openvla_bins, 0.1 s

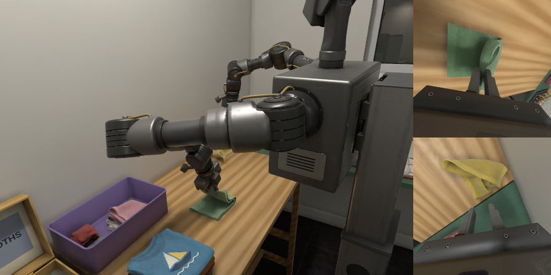R 130 -93 1501, -4 88 47, -60 -40 69, 31. L 30 209 1050, 26 72 64, 49 -67 55, 11. Base. Camera 662, -4 -93 -37

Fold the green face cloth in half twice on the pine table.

128 128 128 128 128 128 71 126 134 126 130 128 127 20 128 128 128
